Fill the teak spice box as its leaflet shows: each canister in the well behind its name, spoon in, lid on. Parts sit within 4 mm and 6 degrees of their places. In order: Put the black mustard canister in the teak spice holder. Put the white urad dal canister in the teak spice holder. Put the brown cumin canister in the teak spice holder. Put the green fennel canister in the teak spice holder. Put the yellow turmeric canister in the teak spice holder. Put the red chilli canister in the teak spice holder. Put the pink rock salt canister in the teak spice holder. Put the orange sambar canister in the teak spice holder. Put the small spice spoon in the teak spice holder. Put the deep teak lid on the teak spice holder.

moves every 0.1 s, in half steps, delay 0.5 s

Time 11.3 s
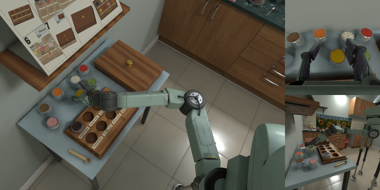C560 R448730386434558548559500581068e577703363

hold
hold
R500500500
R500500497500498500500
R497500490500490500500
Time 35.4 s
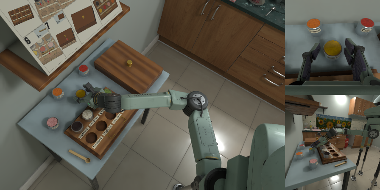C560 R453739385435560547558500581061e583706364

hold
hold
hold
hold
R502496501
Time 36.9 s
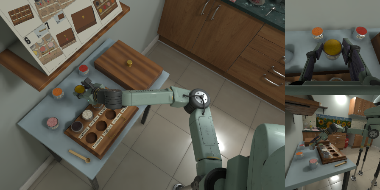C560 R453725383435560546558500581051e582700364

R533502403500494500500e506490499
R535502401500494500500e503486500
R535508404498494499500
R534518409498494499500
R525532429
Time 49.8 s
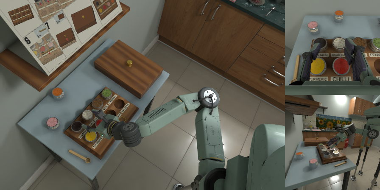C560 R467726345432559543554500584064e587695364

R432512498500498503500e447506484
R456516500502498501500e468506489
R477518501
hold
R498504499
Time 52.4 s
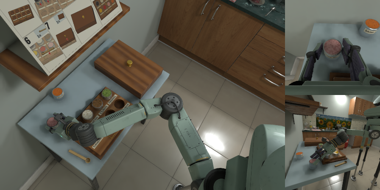C560 R427739346430560540550500587051e553703358

R531420508500502500500e527452507
R564438514500504500500e555460516
R591468521500506500500e582480523
R604488526500506500500
R609498527501506498500
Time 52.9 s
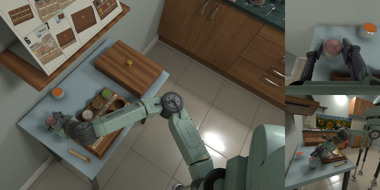C560 R428733345430560540550500587051e553700357

R609502527500506497500
R610502528498508499500
R609502527e608504497
R608506524500506500500e613502491
R607510526500508500500e611510484
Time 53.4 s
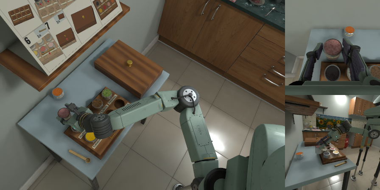C560 R446720350431559542553500585051e569692362

R592522523
R573538519500504497500
R546546511498504499500
R519540504
R504524501
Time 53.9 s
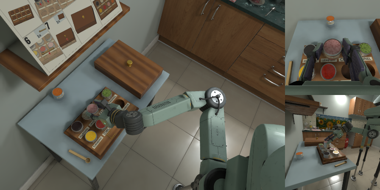C560 R475720357434559546557500582051e599693363

R502510501
hold
hold
hold
R500500500
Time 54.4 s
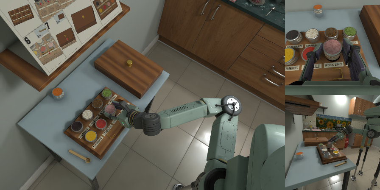C560 R491729360436560548560501580051e617701359

R500504500
R502508501
R502510501
R500510500
R498510499
R500510500
R501510498
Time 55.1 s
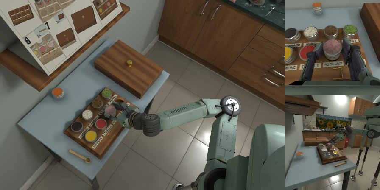C560 R492731361436560548560501580051e617702359

R501512498
R500512500
R500510500
R500510500
hold
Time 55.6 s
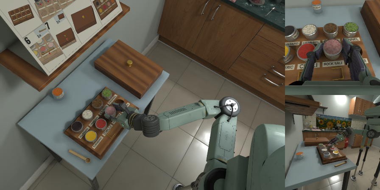C560 R492733361436560548560501580051e617704359

hold
R500500500500500500500
hold
hold
hold
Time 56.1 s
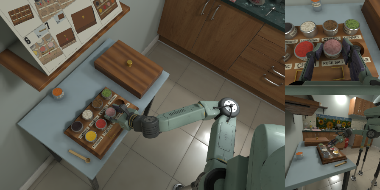C560 R492736361436560548560501580051e617706358

R500500500500500500510
R500500500500500500508
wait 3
R500486500
R499470502
R493456502
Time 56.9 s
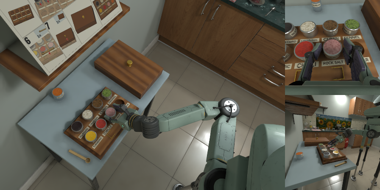C560 R492736361436559548560501580060e617706358

R484450505
R455462517
R424484526500500500504e426482520
R405498532e409488520
R401502534502500501505e409494516
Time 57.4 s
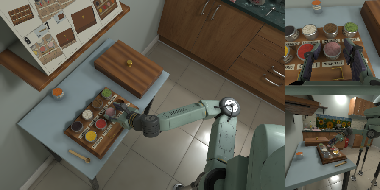C560 R492732361436559548560501580059e617704358

R400504536
R397504536
R398502535502500501500
R399504533503500502503
R398504535
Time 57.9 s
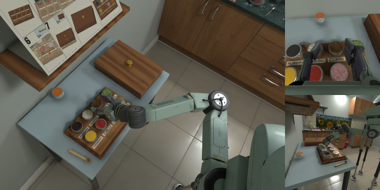C560 R474726367436560548560501580064e602699362

R400506536e412498485
R410506531
R428508524
R448514517
R475520511
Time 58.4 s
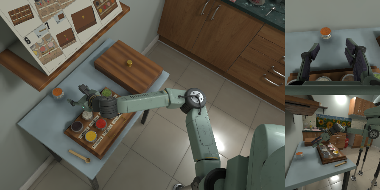C560 R447727376436559549560500580068e577699363

R491514506
R496506502
hold
R500500500
hold
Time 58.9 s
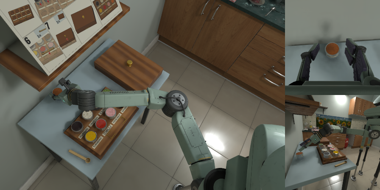C560 R427729383436559549560500580068e557700359

hold
hold
R501500498
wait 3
R496510505
R492522507
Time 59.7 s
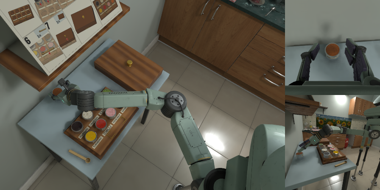C560 R427731383435558549560500580068e556701359

R491534509
R492536507500500500493
R496530505
R500520500
R500512500
R500504500
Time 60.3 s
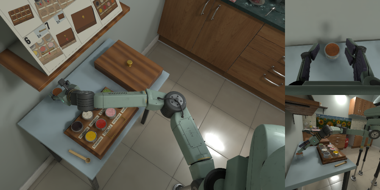C560 R426733384435558549560500580068e556702359

hold
R500500500500500500481
hold
R500500500
hold
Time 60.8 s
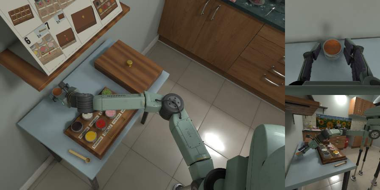C560 R425740385435559549560500580061e555706358

hold
hold
R500496500
R500480500
R503458500
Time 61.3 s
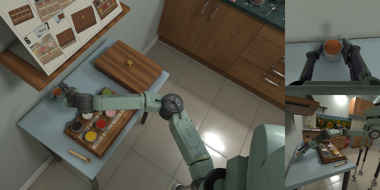C560 R425740385435559549560500580051e555706358

R506430499
R517416497
R546430494e541458512
R580454492e572470520
R601476490e595484522
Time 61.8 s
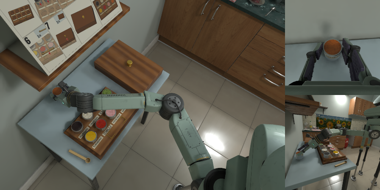C560 R425737385435558549560500580051e555705358

R608494487500502500500
R608502487
R610504488
R610502488
R608502487
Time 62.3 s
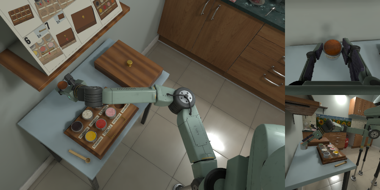C560 R438720383435558549560500580051e564696361

R610502488e608502484
R611502487e611504477
R611508487498502499500e611506470
R605516488
R583530491
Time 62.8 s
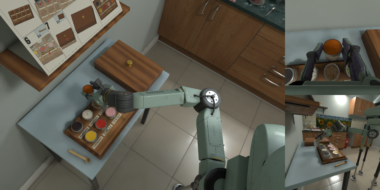C560 R467720380435558550561500579051e592697363

R559544494
R530544497
R511534498
R503518500
hold
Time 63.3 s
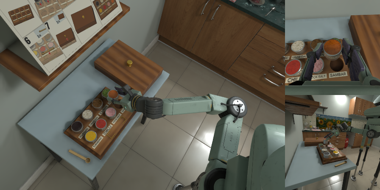C560 R496722377436558551562500579051e621699357

hold
hold
hold
R500502500
R500504500
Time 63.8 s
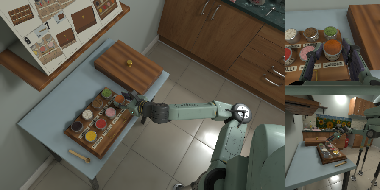C560 R501730376436558550562500579051e630706353

R500508500
R500510500
R500512500
R500510500
R500510500
R500512500
R500512500
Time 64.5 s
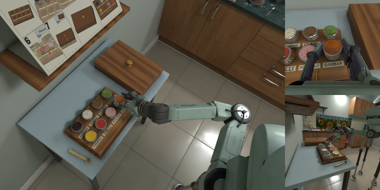C560 R501731376436558550562500579051e630706353

R500510500
R500510500
R498508499e500502500
R500504497e497496500
hold
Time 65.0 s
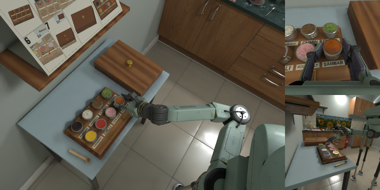C560 R501735376436558550562500579051e630709352

hold
R500502500
R500502500500500500510
R500502500500500500508
R500502500
